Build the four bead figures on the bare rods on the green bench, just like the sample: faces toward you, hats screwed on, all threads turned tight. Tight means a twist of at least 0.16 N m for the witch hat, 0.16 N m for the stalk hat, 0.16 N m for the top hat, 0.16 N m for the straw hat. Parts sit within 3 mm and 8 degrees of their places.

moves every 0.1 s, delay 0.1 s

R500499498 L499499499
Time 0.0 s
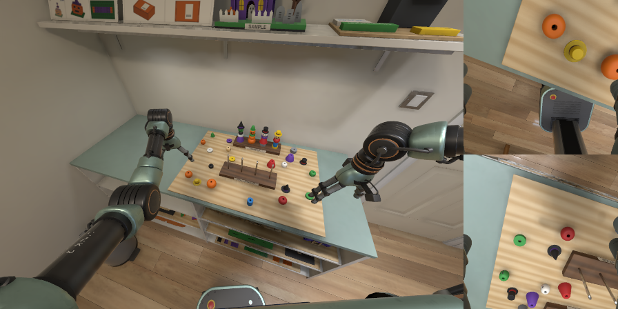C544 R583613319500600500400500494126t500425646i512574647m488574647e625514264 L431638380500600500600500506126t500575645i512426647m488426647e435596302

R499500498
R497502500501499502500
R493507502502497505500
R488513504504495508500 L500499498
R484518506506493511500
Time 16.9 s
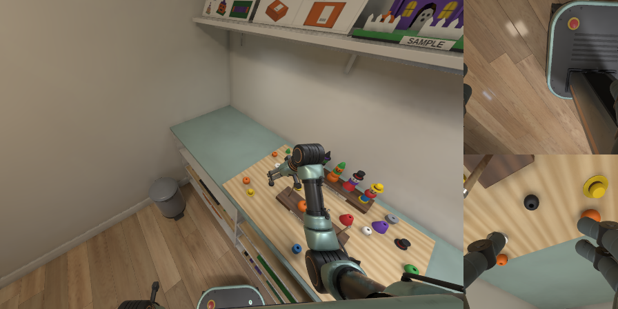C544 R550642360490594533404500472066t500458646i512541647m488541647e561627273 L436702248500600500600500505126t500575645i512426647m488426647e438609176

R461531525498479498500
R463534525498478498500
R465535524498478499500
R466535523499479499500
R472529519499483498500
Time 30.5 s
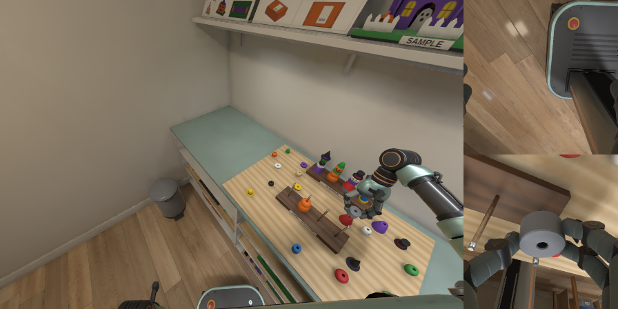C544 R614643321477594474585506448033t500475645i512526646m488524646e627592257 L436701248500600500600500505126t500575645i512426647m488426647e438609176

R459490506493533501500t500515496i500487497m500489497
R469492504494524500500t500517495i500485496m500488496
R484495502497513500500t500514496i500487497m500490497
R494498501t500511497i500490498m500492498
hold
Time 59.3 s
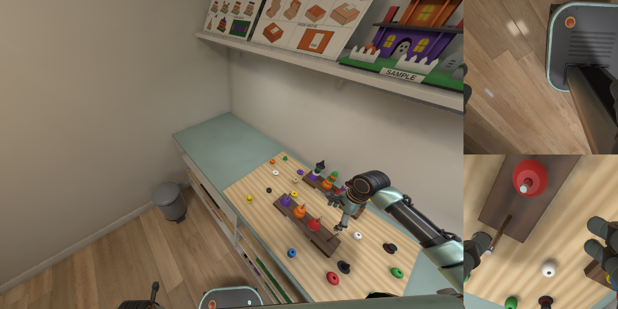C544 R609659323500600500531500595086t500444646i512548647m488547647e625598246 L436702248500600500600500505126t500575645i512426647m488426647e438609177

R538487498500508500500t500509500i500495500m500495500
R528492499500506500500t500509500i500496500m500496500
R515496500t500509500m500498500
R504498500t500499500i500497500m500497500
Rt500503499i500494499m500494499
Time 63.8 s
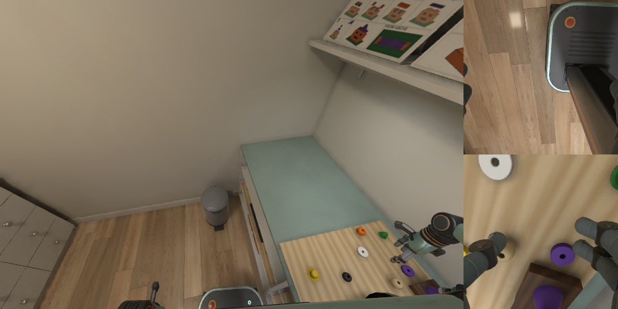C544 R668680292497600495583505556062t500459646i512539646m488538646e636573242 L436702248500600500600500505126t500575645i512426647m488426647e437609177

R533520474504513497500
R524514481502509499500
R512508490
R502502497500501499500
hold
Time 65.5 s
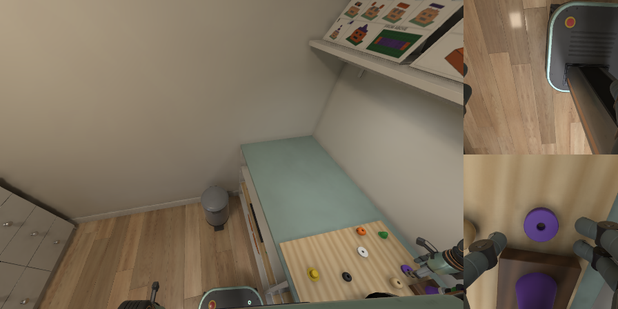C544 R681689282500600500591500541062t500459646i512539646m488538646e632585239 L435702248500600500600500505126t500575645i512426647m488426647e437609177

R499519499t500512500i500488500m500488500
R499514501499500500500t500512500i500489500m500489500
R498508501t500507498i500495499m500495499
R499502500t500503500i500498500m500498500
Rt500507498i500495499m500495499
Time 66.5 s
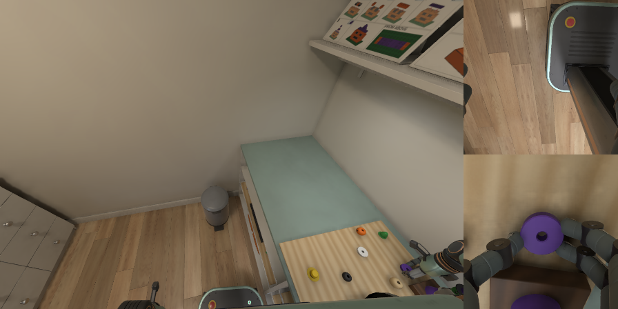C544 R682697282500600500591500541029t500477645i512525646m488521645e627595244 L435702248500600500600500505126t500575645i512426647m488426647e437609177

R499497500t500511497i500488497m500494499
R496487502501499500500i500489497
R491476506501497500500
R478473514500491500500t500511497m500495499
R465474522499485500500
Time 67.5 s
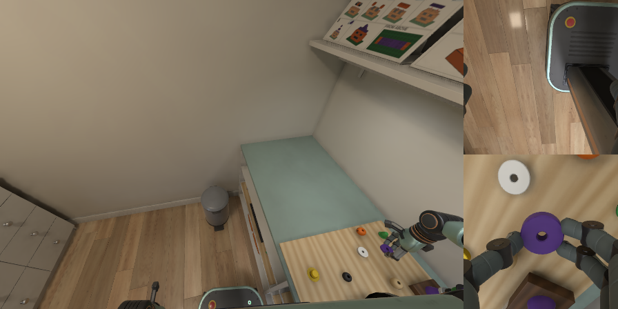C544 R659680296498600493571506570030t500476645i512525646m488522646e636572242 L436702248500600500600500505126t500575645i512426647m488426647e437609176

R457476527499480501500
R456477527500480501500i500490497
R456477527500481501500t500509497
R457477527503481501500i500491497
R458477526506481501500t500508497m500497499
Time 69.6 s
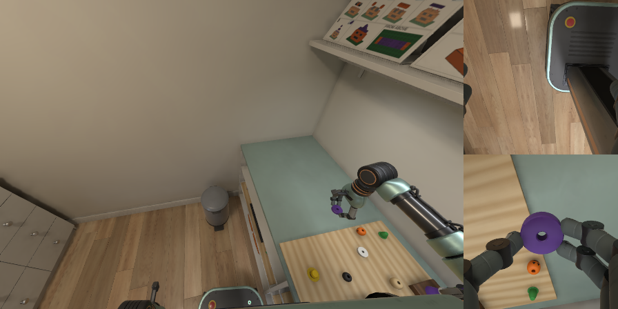C544 R610654327500600500502500600030t500476645i512525646m488522646e626595250 L436702248500600500600500505126t500575645i512426647m488426647e438609177

B501501497
B502503488
B503507473
B504511458
B506514447
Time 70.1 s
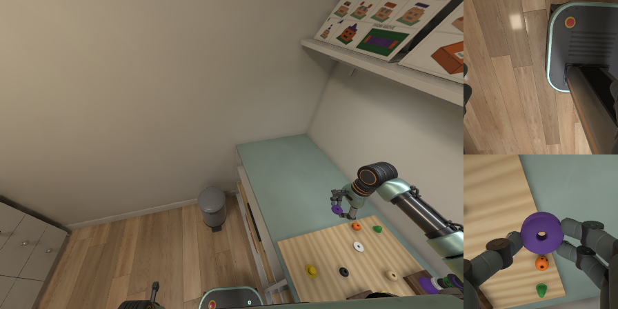C544 R610654327500600500502500600030t500476645i512525646m488522646e626595251 L435701248500600500600500505126t500575645i512426647m488426647e438609175

B507516437
B508518432
B508518429
B508518428
B508517433
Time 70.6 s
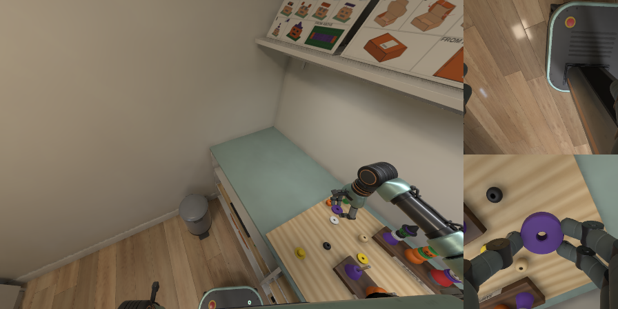C544 R610654327500600500502500600030t500476645i512525646m488522646e627595253 L436702248500600500600500505126t500575645i512426647m488426647e440609175

B507515442
B506513451
B504509465
B502505479
B501502490
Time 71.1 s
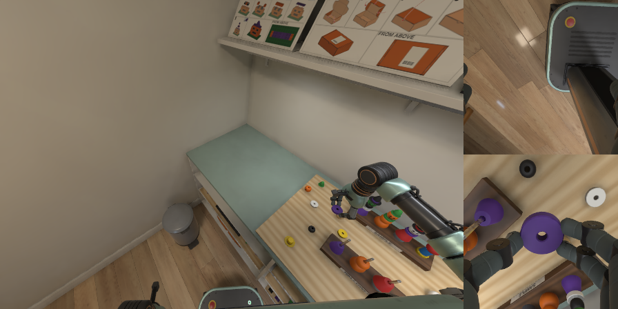C544 R611654327500600500502500600030t500476645i512525646m488522646e627595250 L436702248500600500600500505126t500575645i512426647m488426647e439609176

B501501488
B503503476
B505506461
B507508447
B508509437
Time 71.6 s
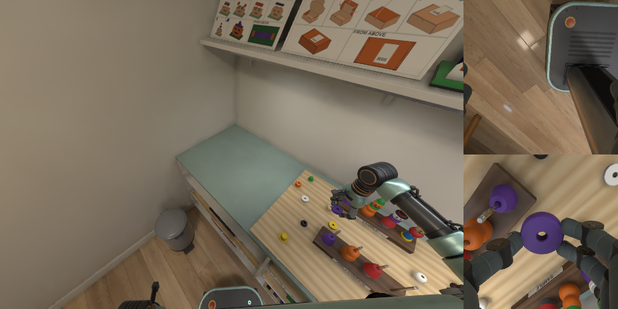C544 R610654327500600500502500600030t500476645i512525646m488522646e626595252 L435701248500600500600500505126t500575645i512426647m488426647e438609175

B509510430
B510510428
B510509429
B509509432
B507508440
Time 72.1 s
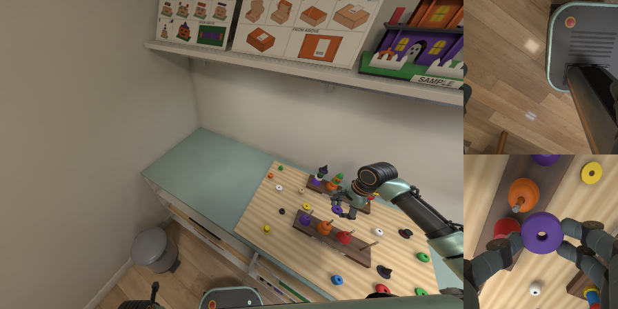C544 R610654327500600500502500600030t500476645i512525646m488522646e626595252 L436702248500600500600500505126t500575645i512426647m488426647e439609175

B506507450
B505505464
R499499499 B503503479
hold
hold
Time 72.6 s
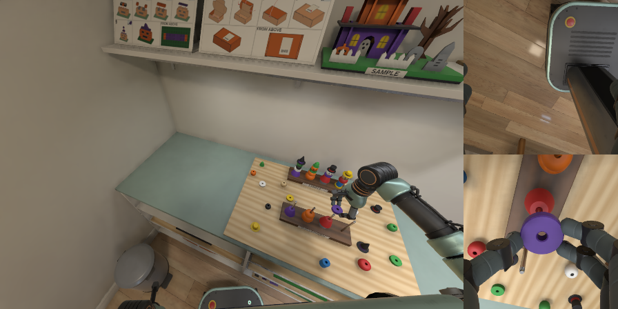C544 R610654327500600500502500600030t500476645i512525646m488522646e627595250 L436702248500600500600500505126t500575645i512426647m488426647e438609176

hold
hold
hold
R500506498
R500513496500501500500
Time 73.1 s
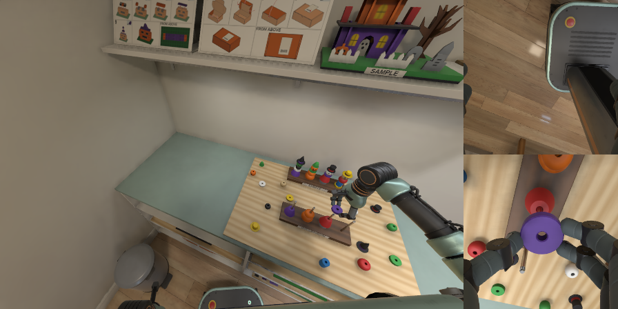C544 R610654327500600500502500600030t500476645i512525646m488522646e626595250 L436702248500600500600500505126t500575645i512426647m488426647e438609177

R500510497
hold
hold
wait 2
R500503499
R500507499
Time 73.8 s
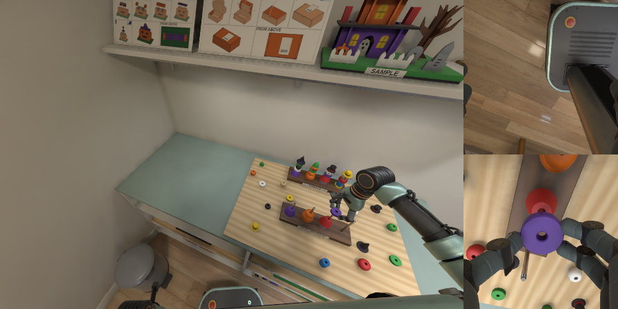C544 R611658326500600500503500600030t500476645i512525646m488522646e625597248 L436702248500600500600500505126t500575645i512426647m488426647e438609176

R499508499
R499507499
R499508499
R499511500
R499520500
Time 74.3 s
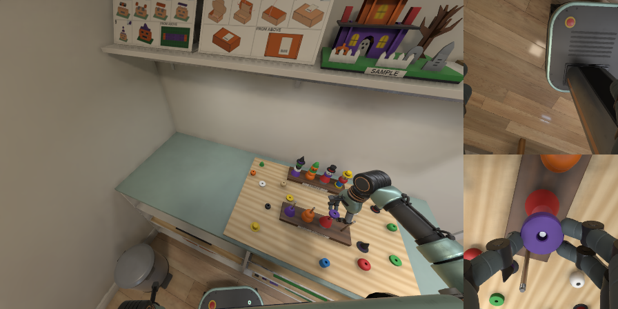C544 R611663326500600500503500600030t500476645i512525646m488522646e623600248 L436702248500600500600500505126t500575645i512426647m488426647e438609176

R499528499
R499522499
R499512500t500511497i500488496m500494498
R499505500i500487496m500493498
hold
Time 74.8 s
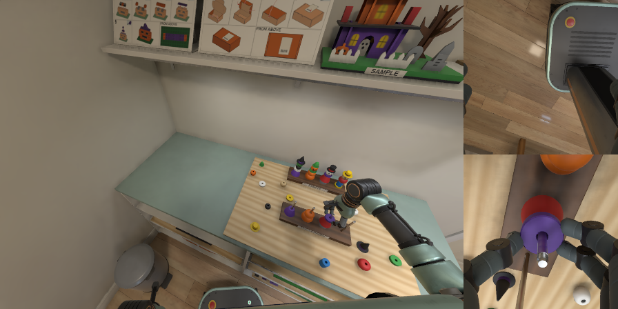C544 R611674326500600500503500600030t500476645i512525646m488522646e617608247 L436702248500600500600500505126t500575645i512426647m488426647e438609176

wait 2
R499498499t500506498i500494498m500497499
Rt500501500i500500501m500500501
R499497499t500498500i500501500m500502500
R499495499t500497500i500502500m500503500
R500484499t500496500i500503500m500503500
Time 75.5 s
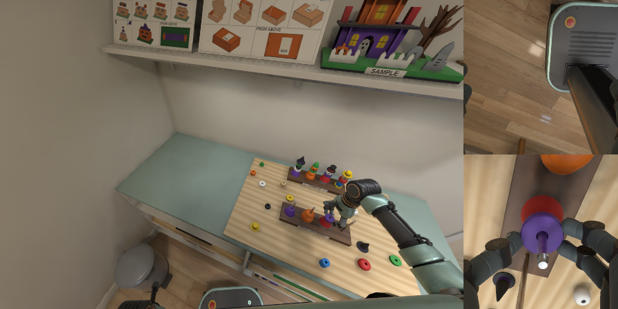C544 R611673326500600500503500600033t500475645i512526647m488523647e617608247 L436702248500600500600500505126t500575645i512426647m488426647e438609176

R504474498500501500500t500492500i500508500m500509500
R522477491500507500500t500488500i500512500m500514500
R542485484500513500500i500509500
R551495481498515498500t500493500
R553500482496516496500t500497500i500502500
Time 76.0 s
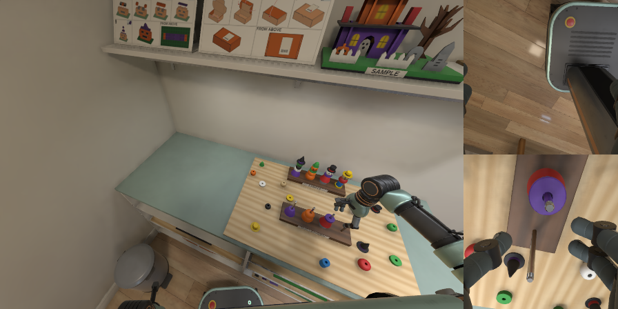C544 R621664322501600500513500599056t500463645i512537647m488536646e630590245 L436702248500600500600500505126t500575645i512426647m488426647e438609176

R553503481496516495500
R551505480496516495500
R550509477497516497500
R547515475499516499500
R543522472502515500500
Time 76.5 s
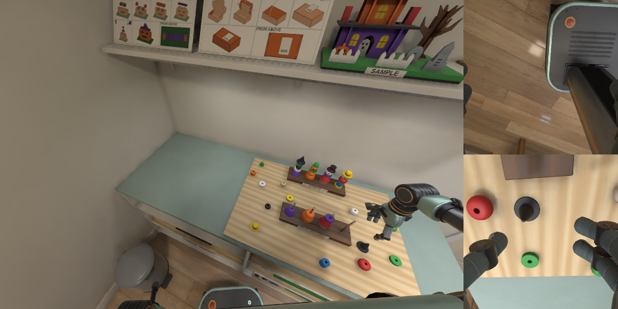C544 R649667312506599492542505591061t500460645i512538647m488538646e635575245 L436702248500600500600500505126t500575645i512426647m488426647e438609176

R538528469505515502500
R535531467506516503500
R531532468506515502500
R524528473504512501500
R517522479502509500500
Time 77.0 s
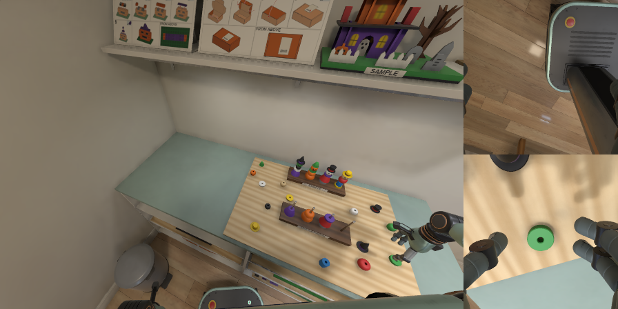C544 R670683296500600499566501575061t500460645i512538647m488538646e633581241 L435702248500600500600500505126t500575645i512426647m488426647e437609177

R508511490500505499500
hold
hold
hold
hold
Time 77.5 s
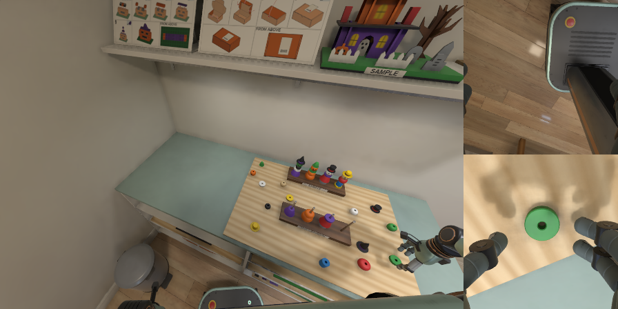C544 R675689290500600500573500569061t500460645i512538647m488538646e631587241 L435702248500600500600500505126t500575645i512426647m488426647e437609177

hold
hold
R499498500
hold
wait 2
R500508500t500508500i500492500m500492500
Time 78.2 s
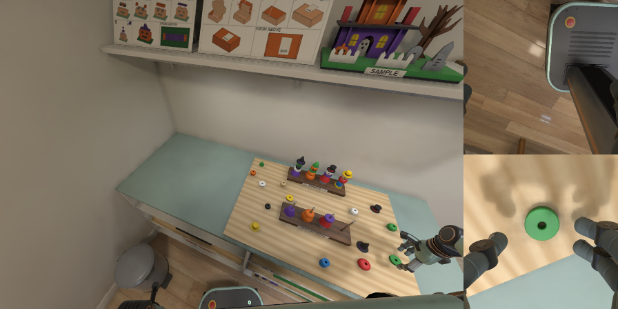C544 R675689291500600500573500569061t500460645i512538647m488538646e631587241 L435702248500600500600500505126t500575645i512426647m488426647e437609177

R500517500t500512500i500488500m500488500
R498519500t500512500i500488500m500488500
R499514500500500500500t500508500
R499508500t500507498i500495499m500495499
Rt500503500i500497500m500497500
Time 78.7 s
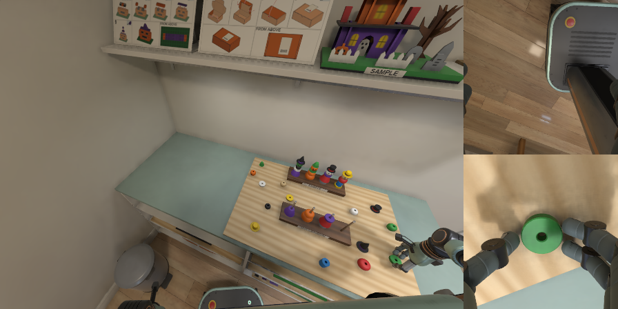C544 R675695291500600500573500569039t500472646i512527647m488527646e626595244 L435702248500600500600500505126t500575645i512426647m488426647e437609177

R499500500t500505499i500496499m500496499
Rt500514496i500489497m500490497
Rt500522491i500482494m500483494
Rt500521491i500482494m500483495
Rt500520492
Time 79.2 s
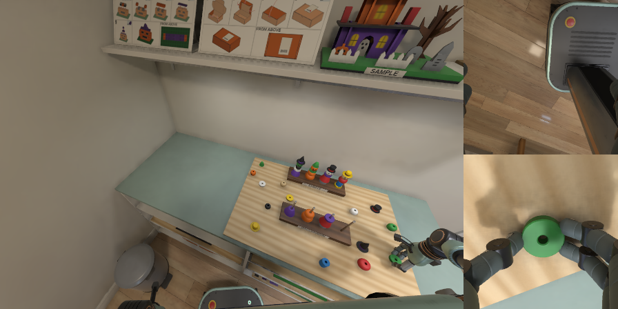C544 R675697291500600500573500569030t500477645i512525646m488524646e626596245 L436702248500600500600500505126t500575645i512426647m488426647e437609177

Rt500519493i500482495
R498497500
R497486502500499500500t500518493i500483495m500485495
R494473506500497500500t500518494m500485496
R483465515500493500500t500517494i500484495m500486496
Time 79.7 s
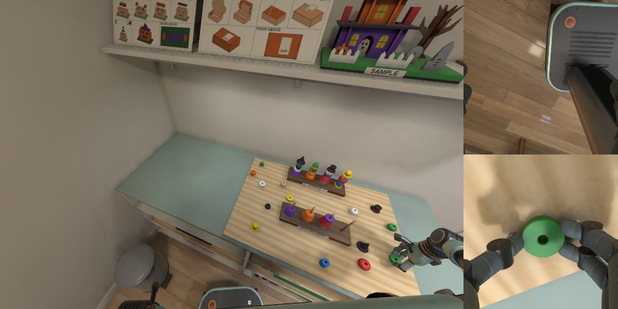C544 R675695291500600500572500569029t500477644i512524646m488523646e627594243 L435702248500600500600500505126t500575645i512426647m488426647e437609177

R472461525500488500500
R467462529497486502500t500517494i500485496m500487496
R467462530494485503500
R468462531493486502500t500516494
R468462530494486502500
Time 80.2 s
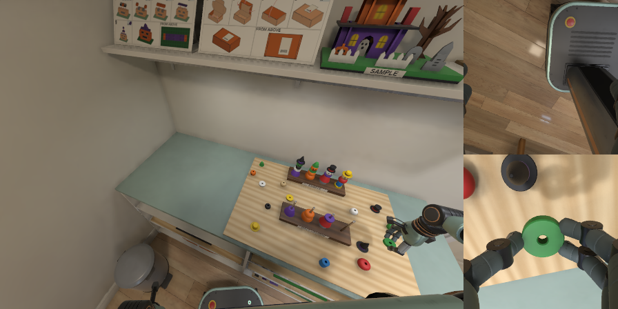C544 R662676304499600496556504583030t500477645i512524646m488523646e635577243 L436702248500600500600500505126t500575645i512426647m488426647e437609177

R464465529497485501500
R459470527499485501500t500516495i500486496m500488497
R455478524502486500500t500515495
R450485521505486500500
R447492518507485501500i500487496
